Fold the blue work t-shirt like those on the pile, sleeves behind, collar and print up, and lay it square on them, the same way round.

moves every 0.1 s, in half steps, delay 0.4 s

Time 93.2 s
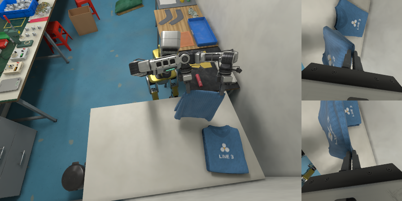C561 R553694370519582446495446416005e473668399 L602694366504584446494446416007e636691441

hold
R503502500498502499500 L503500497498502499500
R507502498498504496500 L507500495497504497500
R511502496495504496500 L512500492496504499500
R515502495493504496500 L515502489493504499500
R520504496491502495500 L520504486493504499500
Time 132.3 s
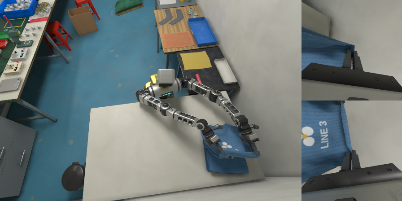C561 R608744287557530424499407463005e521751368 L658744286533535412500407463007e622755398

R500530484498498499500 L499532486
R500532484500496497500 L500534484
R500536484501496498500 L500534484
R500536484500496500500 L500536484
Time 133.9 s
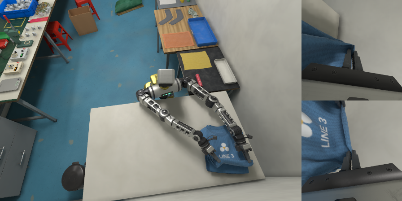C561 R608769276563529428499407463005e519764362 L658769275533535412499407463007e617766390

hold
hold
hold
hold
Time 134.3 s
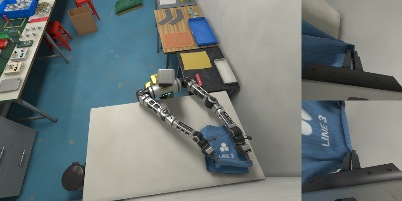C561 R608770275563529428499407463005e520765363 L658770275533535412499407463007e616766390

hold
R500500500
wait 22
R500500500500498500540 L500500500500500500540
R500500500500498500540
R500500500500500500530
hold
hold
hold
hold
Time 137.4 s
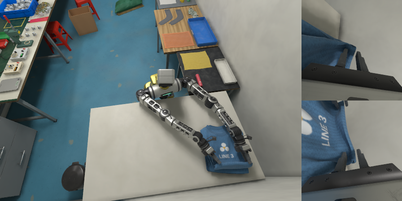C561 R608770275563529428500407463045e520765362 L658770275533535412499407462047e616766390

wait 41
R499492504 L500496506502500501500
R494488510 L498490511
R487482518503500500500 L498480520502502501500
R485480524 L499476526503504503500
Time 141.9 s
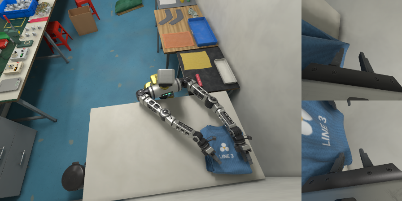C561 R608770276563529428500407463045e520765362 L658770275533535412499407463047e616766390

R484472531503500500500 L499470534503504503500
R480468535503500500500 L498464541504504501500
R476464540506498500500e451456486 L500460545506504502500
R476460546510496498500 L499458550507506504500
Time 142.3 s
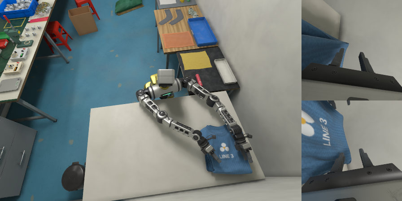C561 R607767278563529428499408462045e513762357 L658767278531537412499408461047e620766393

R475458550511496499500 L501452554510506504500
R475456553511498499500 L504450559510506504500
R475454553510498498500 L503448564510508504500
R474456554510496498500 L506450566510506504500
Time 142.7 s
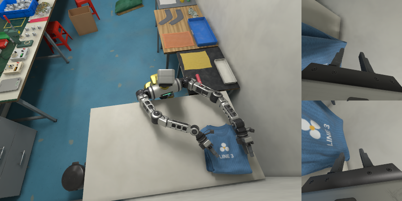C561 R602758288564532430499409458045e500751352 L657758289527541413500410457047e629762402

R474462554511496499500 L506454563510506504500
R474468554511496499500 L504460562510506504500
R475474553510498498500 L503466561509506505500
R474476551508498499500 L501468562509506505500
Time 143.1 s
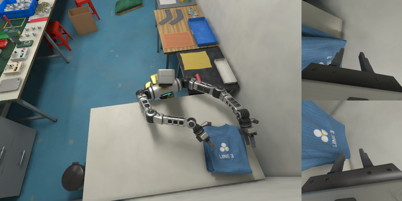C561 R596749299566536434499413451045e491744352 L659747302523548415500413450047e633757410

R475478550508498499500 L504470562510506504500
R476478551507498498500 L503470561512506505500
R475480553507498498500 L503474561512506505500
R474482551508498499500 L501476562510506504500
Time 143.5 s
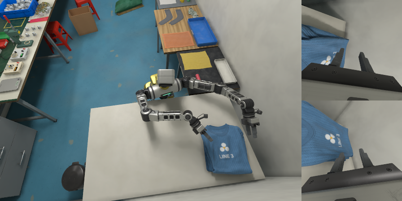C561 R590742311568540438499417445045e484739353 L659739316517555418500417444047e636753417

R476482551508498499500 L501476562510506506500
R475484550507498498500 L501476562510506506500
R475488553507498498500 L503480561512506505500
R475490550508498499500 L503484561510506504500
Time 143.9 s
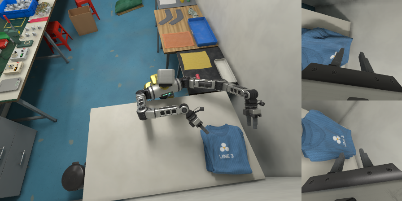C561 R585738323569543441499420440045e478735354 L660733329512562422499422438047e637749422

R478492547508498499500 L502486558509506505500
R480494541506498500500 L502488552509504505500
R485498532e485488508 L500492540509504502500
R489500522503500500500 L500496527
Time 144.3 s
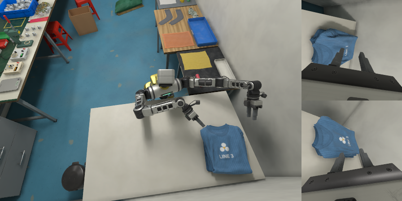C561 R580735334570545445499423436045e473732356 L661729343506568427499427432047e637746426

R494502513 L501500514
L500500506502500501500
L500500500
hold
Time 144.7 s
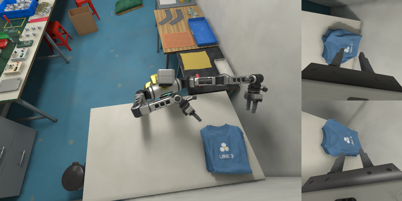C561 R576734341571546447499425434045e469730357 L661727352503572430499430428047e638744429

R501500498502500501540 L501502498500500500540
R500502494502502501540 L508506494498500499540
R498506490499504502540 L515512486498500499540
R496510486499506504526 L523520477497500500523
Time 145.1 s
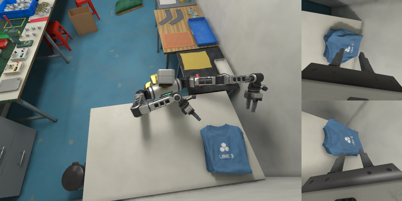C561 R576734342571546447499426433045e469730357 L661727353502572431499431428047e638744430

R497514482498506506500 L528524468496498499500
R499518477498508509500 L530530465496498499500
R498522475498510509500 L529534461496498499500
R498524475498510509500 L527536460494498498500
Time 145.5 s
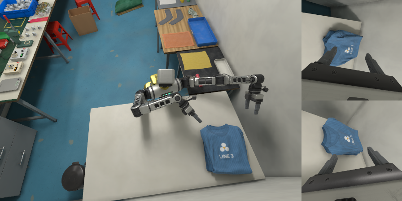C561 R575735340569547446498426433107e469730357 L663729351502572430499430428104e638745429

R498526475498510509500 L527536460494498498500
R501530474498510509500 L526538461494500498500
R504532474496510507500 L523540462494500500500
R504534474496510507500 L519540463494498500500
